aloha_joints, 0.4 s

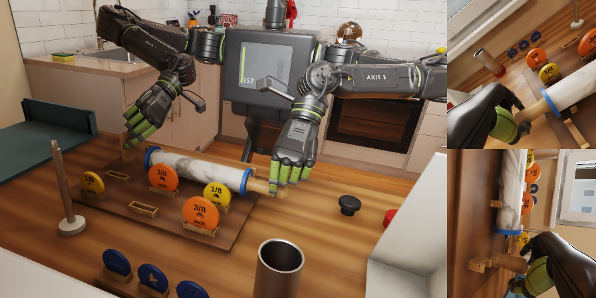R joints 110 41 -115 123 35 -79 42, 526 -199 76, 45 -62 -64, 82 58 1, 31, tips 15 15 125, 15 78 125, 6 43 74, -10 40 67, -21 39 60. L joints 96 48 -94 110 61 -68 70, 530 158 49, 1 -9 -100, -100 1 -1, 11, tips 15 -30 124, 15 -67 125, 7 -45 63, -10 -43 56, -22 -42 51. Torso joints 327. Camera 1047 240 378, -84 -32 -44, -38 93 4
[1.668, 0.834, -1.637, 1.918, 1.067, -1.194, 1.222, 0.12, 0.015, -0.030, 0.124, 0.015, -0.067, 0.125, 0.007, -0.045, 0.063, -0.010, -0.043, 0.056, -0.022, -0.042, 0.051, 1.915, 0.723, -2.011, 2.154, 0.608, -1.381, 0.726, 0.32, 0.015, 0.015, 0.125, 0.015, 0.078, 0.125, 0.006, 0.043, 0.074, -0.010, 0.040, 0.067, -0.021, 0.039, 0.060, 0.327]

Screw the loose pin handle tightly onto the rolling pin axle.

[1.668, 0.834, -1.637, 1.919, 1.067, -1.194, 1.223, 0.00, 0.016, -0.044, 0.120, 0.018, -0.051, 0.120, 0.007, -0.045, 0.063, -0.011, -0.044, 0.055, -0.021, -0.042, 0.051, 1.914, 0.723, -2.011, 2.153, 0.607, -1.380, 0.726, 0.24, 0.015, 0.020, 0.125, 0.015, 0.073, 0.125, 0.006, 0.044, 0.074, -0.011, 0.040, 0.066, -0.021, 0.039, 0.060, 0.327]
